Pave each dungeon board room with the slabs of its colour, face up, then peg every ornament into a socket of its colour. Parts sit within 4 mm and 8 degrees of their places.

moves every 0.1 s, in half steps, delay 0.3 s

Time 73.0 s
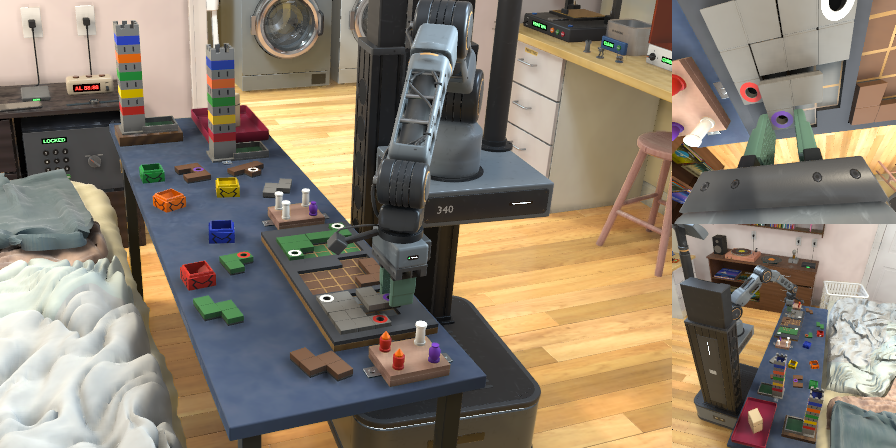C525 R529667537500600500466500594026e549573606

R500512500
R500510500
R500510500
hold
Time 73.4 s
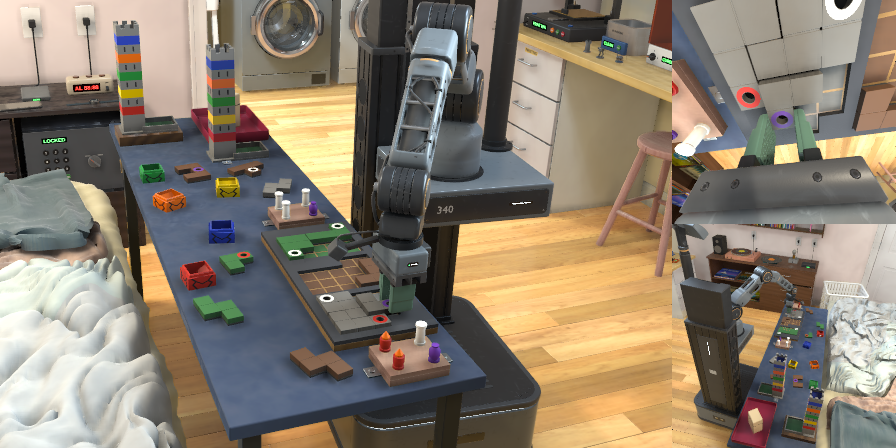C525 R529670537500600500466500594026e549575605

hold
hold
R500504500500500500510
R500504500500500500507
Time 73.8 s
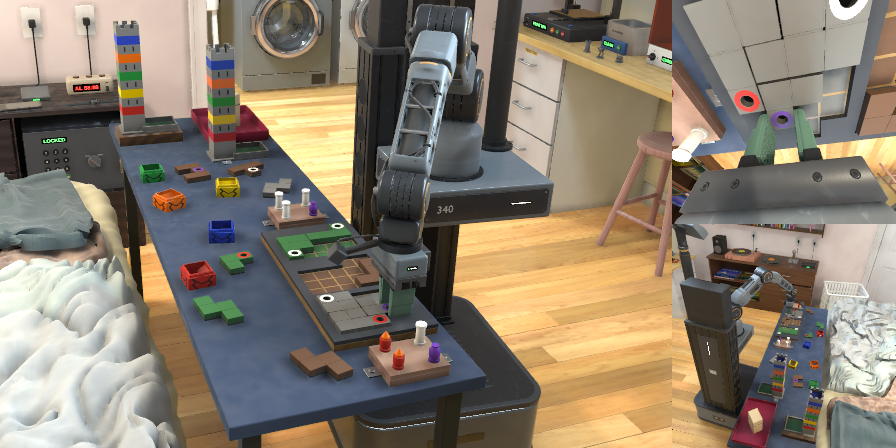C525 R529671537500600500466500594026e549575605

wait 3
R500500500
hold
hold
R500484500
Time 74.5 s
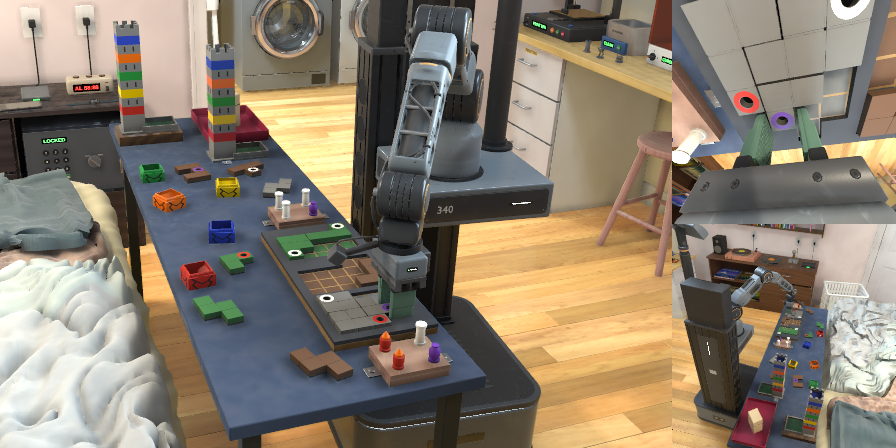C525 R529672537500600500466500594033e549575605

R498466502
R494446512500506500500
R487438526500512500511
R476452551500522500500
R462476573500534500500
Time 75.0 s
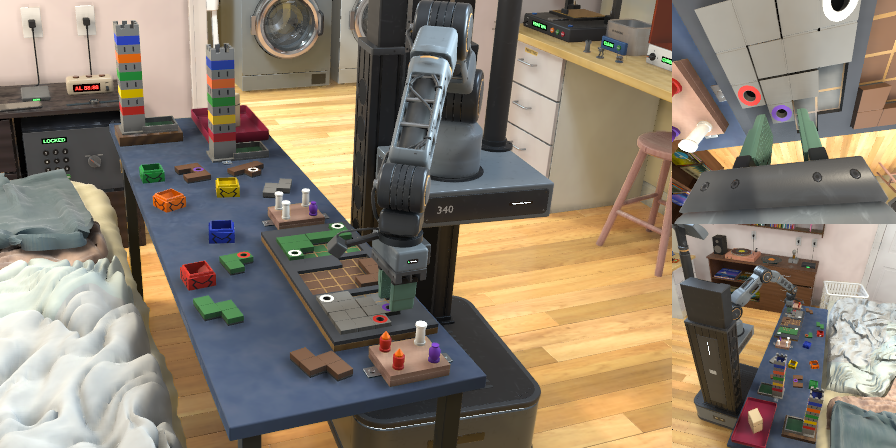C525 R529665538500600500468500595033e550572608

R451492598500546500500
R446498614500554500500
R442500622500558500500
R440500624502558500500
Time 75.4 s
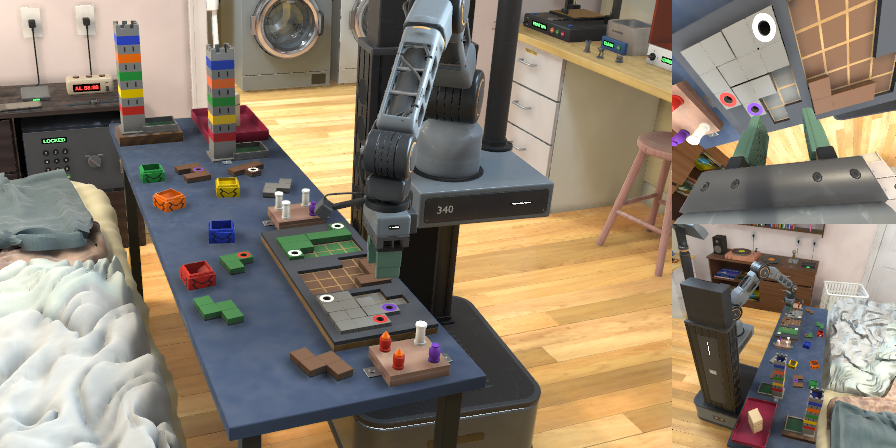C525 R521659553500600499491501600044e548561618

R440500624502556500500
R440500624500556500500
R438500624500558500500
R438498622502558500500
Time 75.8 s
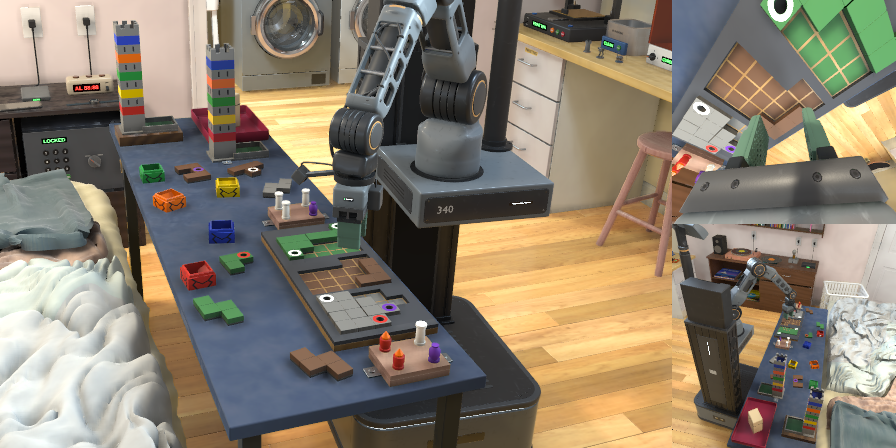C525 R509659580500600499532501595044e544553632

R440500622502558500500
R440500624502558500500
R438500624502556502500
R438502624502556502500
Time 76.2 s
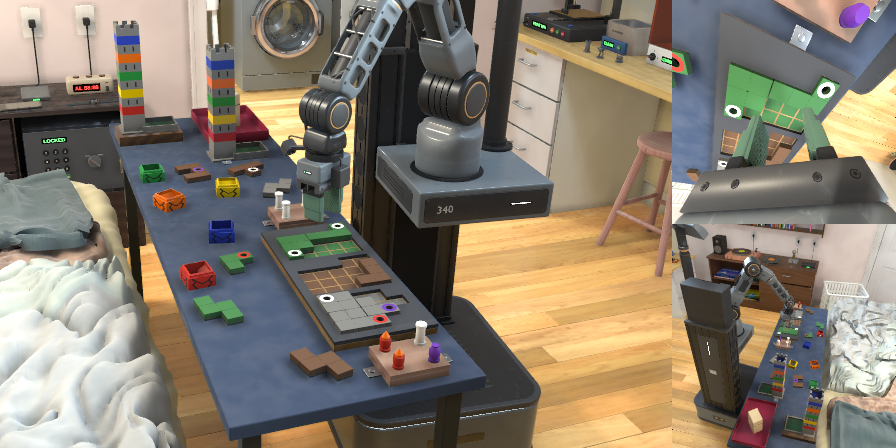C525 R497659606500600499569501572044e541548645

R438508624502558500500
R438514624502558500500
R440518618502554500500
R446522610502550502500
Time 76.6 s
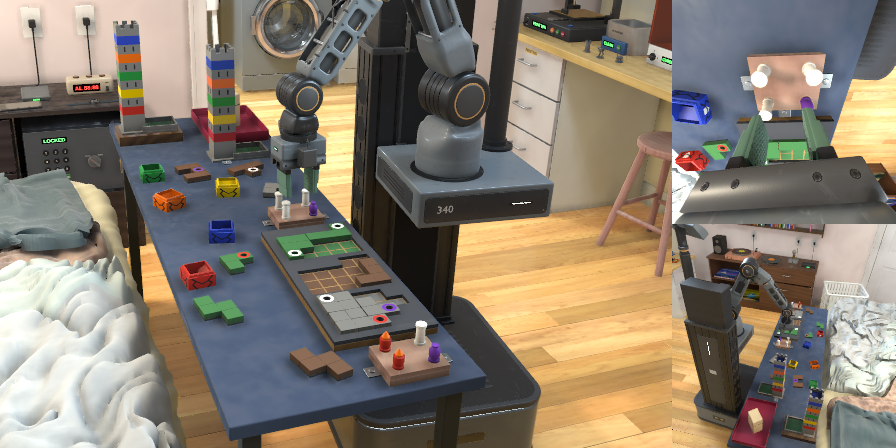C525 R484659633500600499593500537044e537548655

R455524590502540502500
R466520565502530500500
R479516537500518500500
R489510516
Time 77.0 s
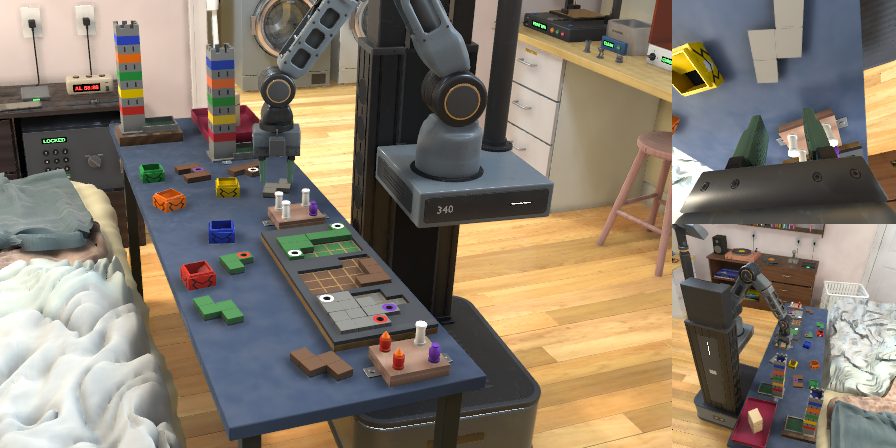C525 R473664655500600500600500502044e529550663

R496506504
R498502500502500500500
R500500500
hold
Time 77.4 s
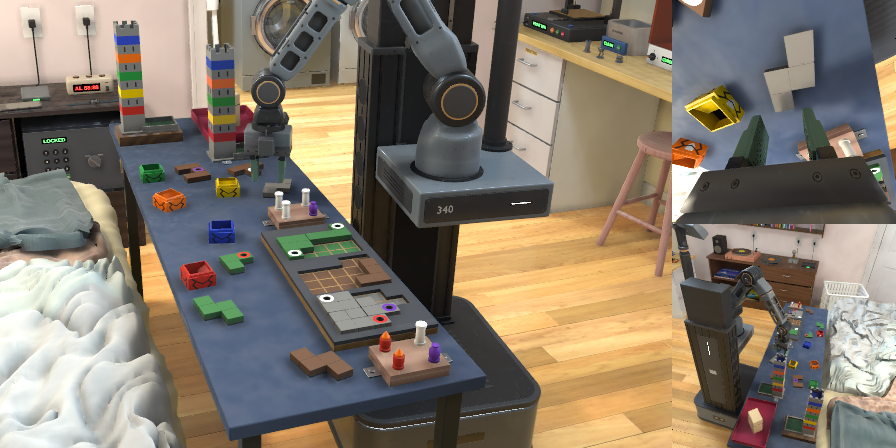C525 R471666660500600499600500494044e526552664

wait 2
R502508500
R502516502500498502500
R502522502
R502522502
